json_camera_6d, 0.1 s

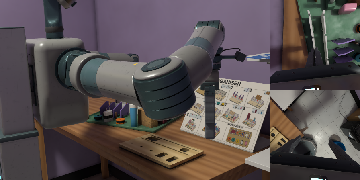R 212 102 949, 5 98 20, -19 20 -96, 128. L -6 67 2085, 5 98 20, -53 19 -82, 5. Base. Camera 1269, -4 -98 -20
{"right": {"position": [0.212, 0.102, 0.949], "rotation": [0.981, -0.006, -0.196, -0.191, 0.204, -0.960], "gripper": 0.128}, "left": {"position": [-0.006, 0.067, 2.085], "rotation": [0.846, 0.067, -0.530, -0.532, 0.191, -0.825], "gripper": 0.005}, "base": [0.000, 0.000, 0.000]}

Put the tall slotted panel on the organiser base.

{"right": {"position": [0.212, 0.102, 0.949], "rotation": [0.981, -0.006, -0.196, -0.191, 0.204, -0.960], "gripper": 0.128}, "left": {"position": [-0.006, 0.043, 2.079], "rotation": [0.846, 0.067, -0.529, -0.531, 0.193, -0.825], "gripper": 0.000}, "base": [0.000, 0.000, 0.000]}
